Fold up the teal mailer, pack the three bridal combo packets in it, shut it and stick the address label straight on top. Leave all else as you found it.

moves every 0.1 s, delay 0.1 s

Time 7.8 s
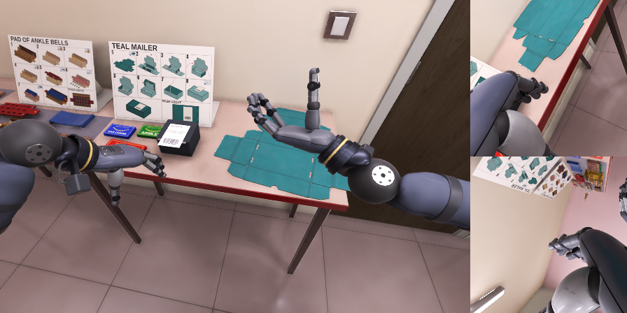C546 R525558353477433571421555527096t515488623i521606624m504606625r487607622l472604602e627573279 L444607332500600500429500430096t515512623i521394624m504394625r487393622l472396602e382599264 E495546

R530550528451521551500
R526547518456522548500
R521541508461521545500
R515534501465520542500
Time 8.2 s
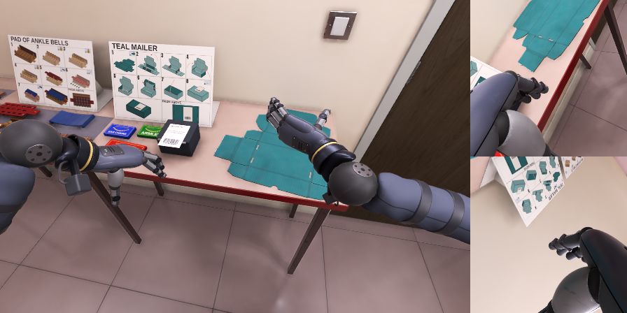C546 R539581365531500595405507531096t515488623i521606624m504606625r487607622l472604602e621583283 L444607332500600500429500430096t515512623i521394624m504394625r487393622l472396602e382599264 E495546

R510528495468520538500
R506525490471519534500
R503522486473518531500e488517503
R501519483474517529500e488517501
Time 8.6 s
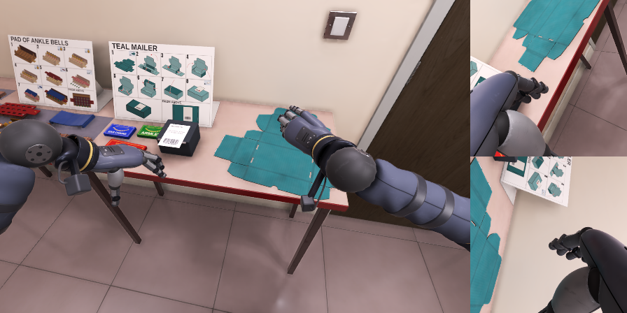C546 R543596361539560570423480560096t515488623i521606624m504606625r487607622l472604602e616590285 L444607332500600500429500430096t515512623i521394624m504394625r487393622l472396602e382599264 E495546

R499515481476515526500e489515500
R497512480478514522500
R496511479479512519500
R496508480481511517500
